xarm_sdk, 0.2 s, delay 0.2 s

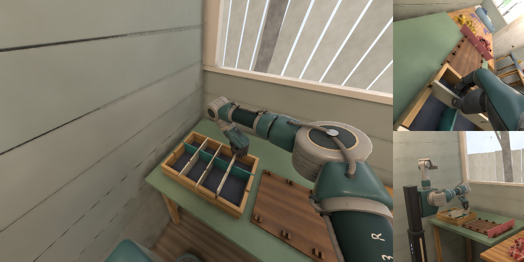R 530 85 110, -12 -3 -99, 3 -100 3, 1, tips 15 40 125, 24 56 125, 7 56 126, -10 43 55, -22 42 51. Base. Camera 126 43 572, 64 39 -67, 52 -86 0
arm.set_servo_cartesian([529.8, 85.4, 110.1, 178.5, 6.9, 1.6])
arm.set_gripper_position(5)
arm.move_thumb(15.5, 40.2, 124.8)
arm.move_index(24.1, 56.0, 125.3)
arm.move_middle(6.5, 55.6, 125.5)
arm.move_ring(-9.8, 43.0, 55.5)
arm.move_little(-22.0, 41.8, 51.0)
base.move(0.0, 0.0, 0.0)

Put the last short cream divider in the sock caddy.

arm.set_servo_cartesian([528.7, 84.9, 99.0, 178.5, 5.5, 1.6])
arm.set_gripper_position(0)
arm.move_thumb(17.0, 60.3, 116.8)
arm.move_index(21.7, 45.9, 121.3)
arm.move_middle(5.6, 45.5, 120.5)
arm.move_ring(-9.9, 43.2, 55.2)
arm.move_little(-21.4, 40.9, 51.9)
base.move(0.0, 0.1, 0.0)
